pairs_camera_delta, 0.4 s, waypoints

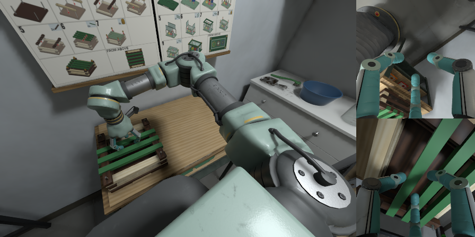R -219 96 557, -2 64 77, 47 68 -55, 48, tips 0 -28 146, 29 16 148, -31 16 148. L -487 347 242, 0 69 72, -95 22 -21, 49, tips 0 33 147, 28 -17 146, -28 -16 147. Base. Head -34 46. Camera 713, 0 -70 -72

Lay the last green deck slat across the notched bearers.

R: position x=+38 y=-31 z=-4 rotation rx=-0.2 ry=-4.1 rz=-3.9 grip=-7 thumb thumb_x=+0 thumb_y=-1 thumb_z=+0 index index_x=-4 index_y=-2 index_z=-1 middle middle_x=+6 middle_y=-1 middle_z=-1 | L: position x=+0 y=+0 z=+0 rotation rx=+0.0 ry=+0.0 rz=+0.1 grip=-1 thumb thumb_x=+0 thumb_y=+1 thumb_z=+0 index index_x=+0 index_y=+0 index_z=+1 middle middle_x=+0 middle_y=+0 middle_z=+0 | base forward=+0 left=+0 turn_left=+0.0 | head pan=+0.1 tilt=-0.1
